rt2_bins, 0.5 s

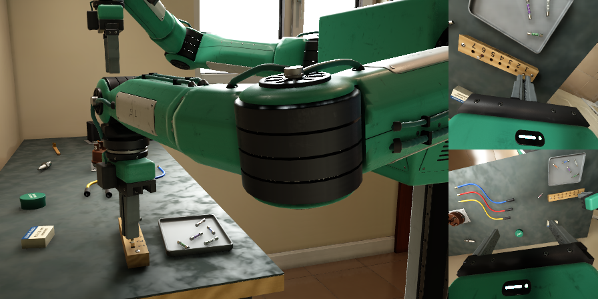R 564 -289 1108, 0 0 -100, 0 100 0, 110. L 568 1 854, 0 -1 -100, -27 96 -1, 5. Camera 625 683 1117, -30 -93 -20, -95 30 -1

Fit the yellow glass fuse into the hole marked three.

0 128 128 128 128 128 128 0 127 109 136 85 116 129 255
